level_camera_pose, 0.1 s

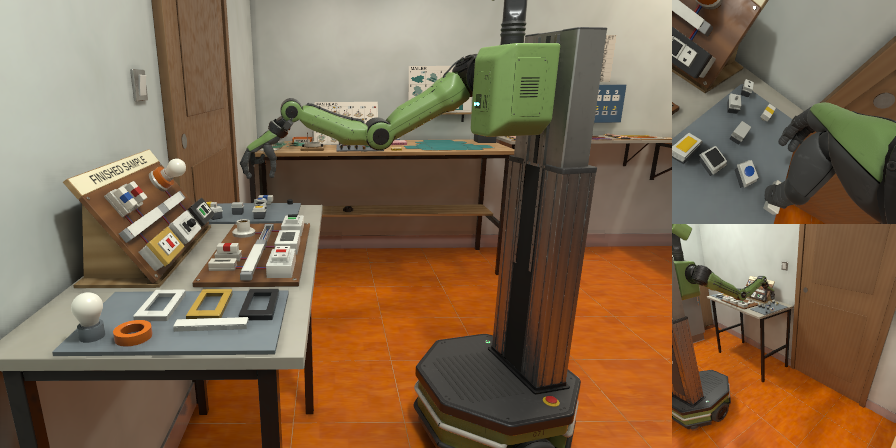R -243 280 1517, 0 100 1, -100 0 0, 57, tips 15 11 124, 24 82 125, 6 83 125, -10 40 66. Base. Camera 1200, 0 28 96, 100 1 0
R439570629500600501400500500057t500500500i500500500m500500500r500500500 B500500500

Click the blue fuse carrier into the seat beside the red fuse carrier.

Rt500499500 B500500468
